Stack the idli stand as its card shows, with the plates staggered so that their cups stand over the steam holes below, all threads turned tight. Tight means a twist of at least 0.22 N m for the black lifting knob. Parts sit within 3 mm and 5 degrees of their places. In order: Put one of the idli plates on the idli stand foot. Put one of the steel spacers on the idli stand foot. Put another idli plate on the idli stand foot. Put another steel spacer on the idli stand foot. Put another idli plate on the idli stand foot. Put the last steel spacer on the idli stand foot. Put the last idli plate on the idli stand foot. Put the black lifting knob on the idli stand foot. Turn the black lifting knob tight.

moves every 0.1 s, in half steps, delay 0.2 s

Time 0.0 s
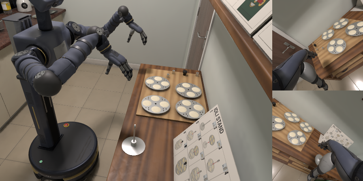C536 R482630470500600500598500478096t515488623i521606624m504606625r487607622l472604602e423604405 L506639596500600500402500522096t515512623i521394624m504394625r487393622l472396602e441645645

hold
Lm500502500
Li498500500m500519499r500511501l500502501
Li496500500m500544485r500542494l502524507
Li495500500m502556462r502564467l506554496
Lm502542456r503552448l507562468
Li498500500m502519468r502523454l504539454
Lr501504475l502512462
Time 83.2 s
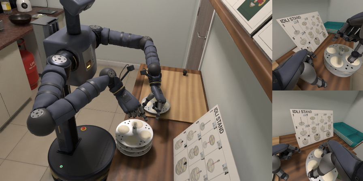C536 R510656431537590523554499416062t515494624i515599626m506544574r490540566l478539559e428626379 L525671449461585466436501577062t515506624i515401625m506456574r490460566l478460559e520628565

R517554596501514498500e623512568 L560522590504522496500
R513552596501514498500e616494573 L560522590502522496500
R507552597500514500500e612486585 L560522590502522496500
R504552600500514500500e607480595 L560522590503520495500
R499552597500510500500e594476603 L560522590504518496500
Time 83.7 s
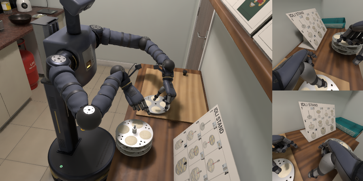C536 R516669456541589518542499409062t515494624i515599626m506544574r490540566l478539559e463632395 L542677474458587476452501588062t515506624i515401625m506456574r490460566l478460559e519635580

R494552593500506500500e579476602 L558524589504514497500
R491550576e558480589 L549528576501508498500
R491548558502502501500e540486571 L538534559
R495540533e525480548 L522534536
R497532514e514482529 L510530516
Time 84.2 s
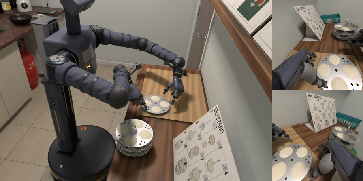C536 R516683481543589514535498406062t515494624i515599626m506544574r490540566l478539559e486626421 L557684498458589483464501593062t515506624i515401625m506456574r490460566l478460559e517639586

R498516504e506488514 L503516504
hold
hold
hold
Ll501502495
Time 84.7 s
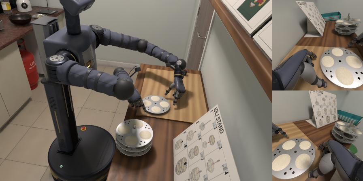C536 R515690486543589515534499406062t515494624i515599626m506544574r490540566l478539559e490623429 L561690503458589483464501593062t515506624i515401625m506456574r490460566l478460559e516642587

hold
hold
R500500500
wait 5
Rl501498495
hold
hold
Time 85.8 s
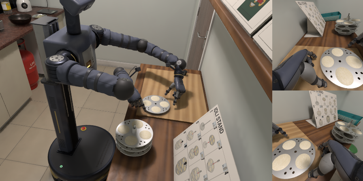C536 R515690486543589515534499406062t515494624i515599626m506544574r490540566l478539559e490623429 L560690503458589483464501593062t515506624i515401625m506456574r490460566l479462554e516642587

hold
hold
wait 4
R502512501e504492506 L496512498
R506524501e506486514 L491524496
R512526504e506492514 L487528496
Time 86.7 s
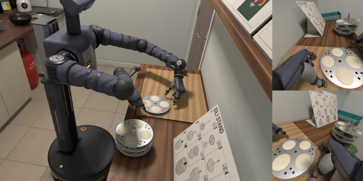C536 R515690486543589515534499406062t515494624i515599626m506544574r490540566l479537555e490623429 L560690503458589483464501593062t515506624i515401625m506456574r490460566l479462554e516642587

R515520505 L485522495
R517512506 L483514494
R517502506 L481504493
R515500505 L483500494
R515500505 L485500495
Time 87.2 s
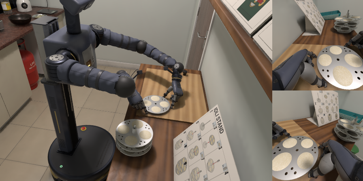C536 R518695487543589515534499406062t515494624i515599626m506544574r490540566l479537555e491622432 L558695501458589483464501593062t515506624i515401625m506456574r490460566l479462554e515644587

R512500504 L488502496t503499500
R507498504t505501501 L491500496t505500501
R505486503 L493488496i502502501
R505470503 L493470496
R505448498 L495446493
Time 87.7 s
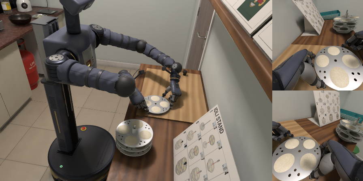C536 R521695487542589515535500406065t511493623i513601625m506544574r490540566l479537555e491622432 L555695500458589483464501593064t511507624i513399625m506456574r490460566l479462554e515644589

R505430489t506501501 L495430484
R509418469501498498500i502498501e477460451 L497420465500498500500
R510416445501494498500 L496418445500496500500
R511430425501490498500 L494430430499492502500e517460461
R510444416501488498500 L492444427499488502500
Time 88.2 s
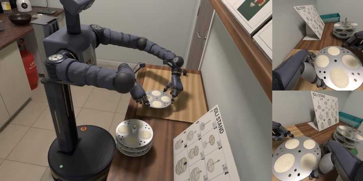C536 R521681485542589515535499406066t511491624i513601625m506544574r490540566l479537555e489614427 L555681498459589483463501593066t511509624i513399625m506456574r490460566l479462554e516638589

R507454414500484500500 L485454428499486502500
R502456414500482500500 L480458428500484500500
R499458408501480498500 L475458425500480500500
R494458403501478498500 L470458420498478499500
R488460398501476498500 L461460416498478499500e505460462
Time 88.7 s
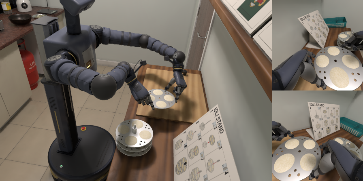C536 R522667463539590520546500411066t511491624i513601625m506544574r490540566l479537555e470604402 L554667480460589478453500588066t511509624i513399625m506456574r490460566l479462554e520630579

R482464397499476497500 L452464416497476501500e505456458
R475472398499474497500 L443470416497476501500e503456457
R467478401501474498500 L436478417500476500500
R459484402501474498500 L426484419500474500500
R453490405501474498500 L417488419498474499500
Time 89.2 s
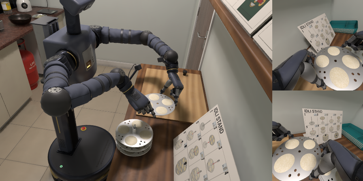C536 R518658436535589528564499423066t511491624i513601625m506544574r490540566l479537555e433607381 L546658460466589470435501576066t511509624i513399625m506456574r490460566l479462554e521620569

R446494411501474498500 L411492422498476499500
R440496419501478498500e379562518 L408496425497480501500e485470430
R435500432500486500500e398560525 L413500432497488501500e483480431
R439508447500492500500 L424506442498494499500e484492438
R459520471 L448518461
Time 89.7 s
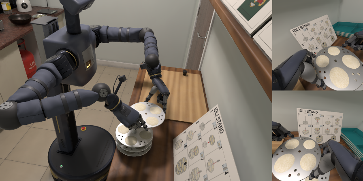C536 R504656411528589536579500439066t511491624i513601625m506544574r490540566l479537555e396621379 L526657441474589464420501560066t510509624i513399625m506456574r490460566l479462554e519611554

R480532490 L470530479e495530473
R495530502 L487530489e500538491
R502522505 L494522495e500532491
R501512507 Le500518496
hold
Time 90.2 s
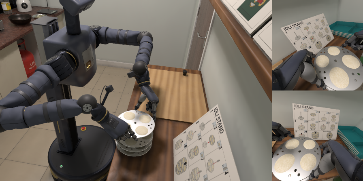C536 R495661403527589536581500441066t511491624i512601625m506544574r490540566l479537555e382630384 L516662432475589463418501557066t510509624i513399625m506456574r490460566l479462554e517614545

hold
hold
R501502507 L494500495499500502500
R499504506 L491502496
R499506506 L491504496
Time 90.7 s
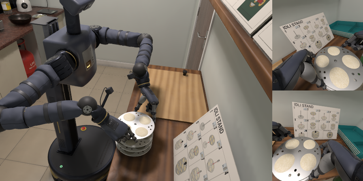C536 R495664403527589536581500441066t511491624i512601625m506544574r490540566l479537555e382629384 L516664432475589463418501558066t510509624i513399625m506456574r490460566l479462554e517617545

R501506507 L491504496
L494502495
hold
hold
hold
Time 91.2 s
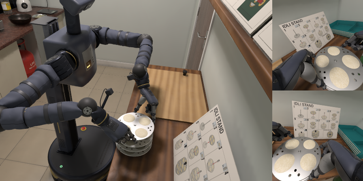C536 R494665403527589536581500441066t511491624i512601625m506544574r490540566l479537555e382629384 L516665432475589463418501557066t510509624i513399625m506456574r490460566l479462554e517618545

R501508507500498500500 L491506496
R502518505 L491516496498498499500
R502518505501498498500 L493516496
R502512505501498498500 L493510496e498520495
R498506504 L496504498e500522500
R497502501 L499500502e501520507
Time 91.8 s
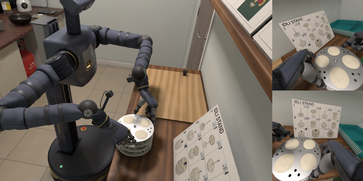C536 R495668402527589536582499442066t511491624i513601625m506544574r490540566l479537555e382629384 L515668432476589462417501556066t510509624i513399625m506456574r490460566l479462554e517619545

R494500495 L503498508e503512513
R490500488 L507498513
R486500484 L512498517t502498501
R487498482 L513498520t501499500
R490498488 L509500513
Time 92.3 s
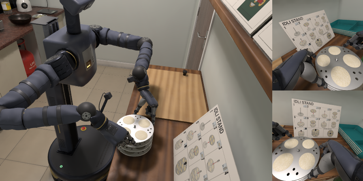C536 R493669401527589537582499443064t516492624i514599626m506544574r490540566l479537555e380629385 L516669434475589462418501557064t515508624i515401625m506456574r490460566l479462554e518623547

hold
hold
R495490493 L504490506
R491480487 L508480515
R488464483 L510464521
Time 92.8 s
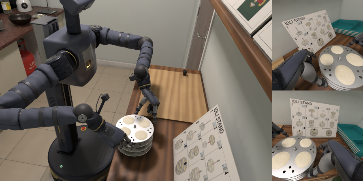C536 R491669398527589537582499443064t516493625i515599626m506544574r490540566l479537555e378630387 L518669437475589462418501557062t516506625i515401626m506456574r490460566l479462554e518623550

R487456485 L511456519
R491460487 L508460515
R494472490 L506472510
L504486504
R498496499
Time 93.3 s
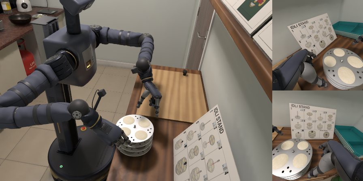C536 R489661395527589537582499443064t516493625i515599626m506544574r490540566l479537555e376631388 L520661440476589462417501556063t516506624i515401626m506456574r490460566l479462554e519619554

hold
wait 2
Lt500501500i501499500m500500504
Lt500502500i504497500m499495523
Lt499504499i507495499m498472544l500500501
Lt499504499i507495499m497448544l500500502
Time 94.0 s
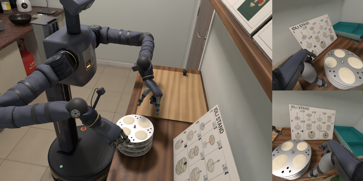C536 R488658394527589537582499443064t516493625i515599626m506544574r490540566l479537555e375631388 L521658441475589462418501556063t516507624i515401626m506456575r490460566l479462554e519618555

Lt499504499i505496499m500445527l500499504
Lm503465507
Lm503482500
hold
Ll500499501
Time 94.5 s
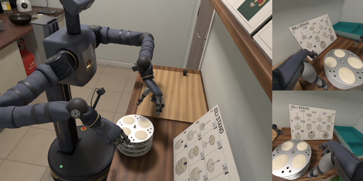C536 R488658394527589537582499443064t516493625i515599626m506544574r490540566l479537555e375631388 L521659441475589462418501557096t515512623i523395625m505401625r490460566l479462558e519618555

Lm500499500
R501498503 L501500503t500491501i500504501m500505500
R510494512500498500500 L508502515t500483501i500512501m500513500
R522490524500492500500 L515504532t500484501i500512501m500513500e505494531
R532484538500482500500 L529508554t500487500i500511500m500513500
R539478546500474500500 L540510571503500499500i500510499m500512500
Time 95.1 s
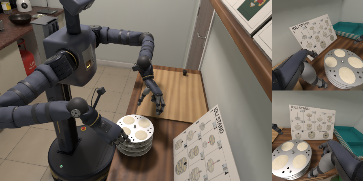C536 R489658395527589537582499443064t516493625i515599626m506544574r490540566l479537555e376631387 L521659442476589462418501557090t515504624i524400626m507399625r490460566l479461559e520618556

R547476554500468500500 L545510585506500496500t500493500i500501500m500502500
R549476558500464500500 L549512591507498495500t501479498i500508500m500508499r500500498l500500499
R548474560500464500500e541480485 L549514594509498496500t500497500i500502500m500501500r499500500l500500501e497494579
R548474557500466500500 L549514594509498496500t501488499i500510500m500508500r500500498l500500499e491490576
R548472555499470502500 L549510591509498496500t499510501i500501500m500501501r500500501l500500501
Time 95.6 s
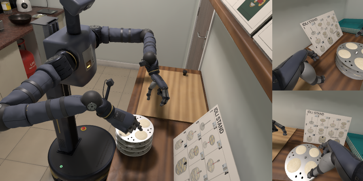C536 R499653408516589542594500465064t516493625i515599626m506544574r490540566l479537555e390624381 L532661461478591465417502556059t515487624i524412626m507413625r490460566l479461559e521619574

R540480549501478503500 L550514592511498496500
R531484537e543478495 L550512592512498495500
R519490525501498498500 L548512593510498494500t500504500m500499500e481498566
R507496513e513496500 L548510593510498494500e480494564
R502496505e504504500 L549512591509498496500e480496559
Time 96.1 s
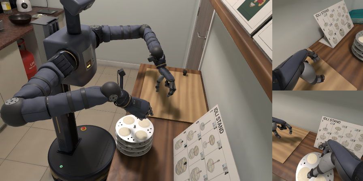C536 R510647421506589545599501486064t516493625i515599626m506544574r490540566l479537555e407615378 L545665486483595472416500554056t515489625i523417626m507417625r490460566l478461560e518618593

L550514592509498496500e477500551
L550512592509498496500
L549514594510498494500
L549512594510498494500
L550514592510498494500
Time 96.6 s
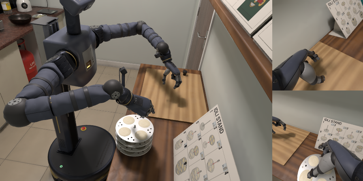C536 R511646422506589545599500486064t516493625i515599626m506544574r490540566l479537555e408615378 L559669511488597480415500553058t515490624i523417626m507417625r490460566l478461560e511617608

L550514592511498496500e480500530
L549514591511498496500e480498528
L550512592510498494500e480500526
L550514592510498494500e481504524
R500498500 L550510592510498494500
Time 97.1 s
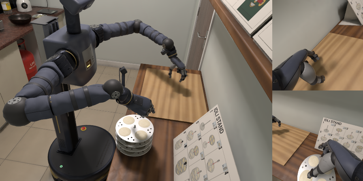C536 R511646423506589545599500486064t517493625i515599626m506544574r490540566l479537555e408614378 L572672536493599489414500551058t515490624i523417626m507417625r490460566l478461560e505618618

L550512592510498494500
L549514591509498496500
L549514594507498495500
L549514594506498496500
L550516592504498497500e504508496
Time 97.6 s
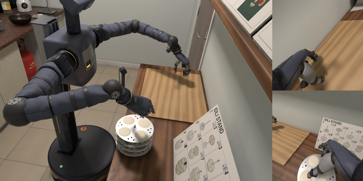C536 R511646423506589545599500486064t516493625i515599626m506544574r490540566l479537555e408614378 L586676561498600497413500550058t515490624i523417626m507417625r490460566l478461560e502620622

L549514587e507508490
L540520576
L530528557
L519530534
L510526516
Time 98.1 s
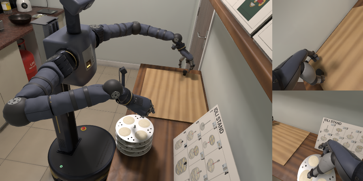C536 R511646422506589545599500486064t517493625i515599626m506544574r490540566l479537555e408614378 L599680585500600499413500549058t515490624i523417626m507417625r490460566l478461560e503624621

L504516506
hold
hold
L498510499t500495500i500504500m500504500
L498520499t500488500i500512500m500512500
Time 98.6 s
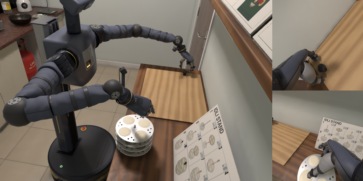C536 R511646422506589545599500486064t517493625i515599626m506544574r490540566l479537555e408614378 L601685590500600499413500549058t515490624i523417626m507417625r490460566l478461560e504627619

L498522499t500488500m500512500
L499516497t500489500i500512500m500512500
L500508500t500490500i500506500m500507500
L500504500t500492500i500506500m500506500
Lt500500499i500501499m500501499
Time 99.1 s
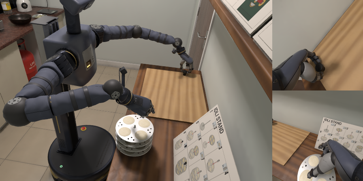C536 R511646423506589545599500486064t517493625i515599626m506544574r490540566l479537555e408614378 L601690589500600500413500549031t515477625i524431626m507431626r490460566l478461560e504629618

Lt501495498i500504499m500504498r500500499l501500499
Lt501488496i499507498m499507497r500500497l501500497
L500498500t501483495i499508498m499508497
L498484499t501484496r500500497
L495470493i499508498m500509497r500500497l501500498
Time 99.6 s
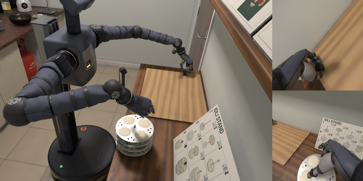C536 R511646423506589545599500486064t517493625i515599626m506544574r490540566l479537555e408614378 L601690590500600500413500549026t515475624i524434625m506433625r490460564l479461558e505629618

L482462473500496500500l501499498
L469462449500492500500r500500497l501499498e487466522
L458466432500482500500t501484496r500500497l500500498
L452468425502470501500
L452470425500464500500r500499497l500500498
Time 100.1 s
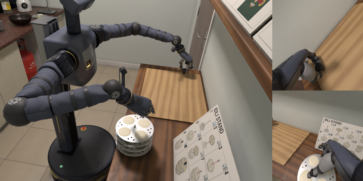C536 R511646423506589545599500486064t517493625i515599626m506544574r490540566l479537555e408614378 L597682582500600500411500545026t515474624i524434625m506433625r490460560l479460555e502624622

L456472427499464502500
L457474429499462502500
L457472429500462500500r499499499l500499499
L457472429500462500500
L457472429500462500500e529480461
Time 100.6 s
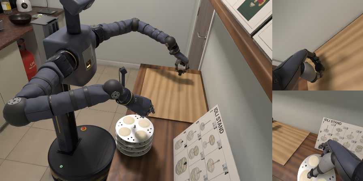C536 R511646423506589545599500486064t516493625i515599626m506544574r490540566l479537555e408614378 L584675563500600500401500514026t515474624i524434625m506433625r490459557l479460552e502617623

L457474429499464502500r500499499l500499499e533478452
L457474429499464502500e534480445
L457474429499464502500e535482439
L457474429500462500500e534482432
L455472429500462500500e533480425
